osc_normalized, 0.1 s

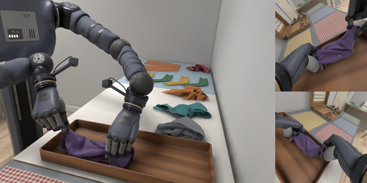R 535 -18 81, 23 29 -93, 81 -59 2, 0, tips 16 41 123, 16 56 125, 7 45 63, -10 43 56, -22 42 51. L 648 64 27, -17 -11 -98, -55 84 0, 16, tips 15 -26 124, 16 -70 125, 6 -43 75, -10 -40 65, -22 -40 57. Base. Camera 1056 -220 401, -69 64 -34, 67 74 4

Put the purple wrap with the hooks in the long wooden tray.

[-0.004, -0.004, -0.020, 0.000, 0.000, 0.000, 1.00, 0.000, 0.000, 0.000, 0.000, 0.000, 0.000, 0.000, 0.000, 0.000, 0.000, 0.000, 0.000, 0.000, 0.000, 0.000, -0.001, 0.011, 0.002, 0.000, 0.000, 0.000, 0.48, -0.001, 0.014, 0.000, -0.002, -0.027, -0.005, 0.000, 0.000, 0.000, 0.000, 0.000, 0.000, 0.001, 0.002, 0.007, 0.000, 0.000, 0.000]
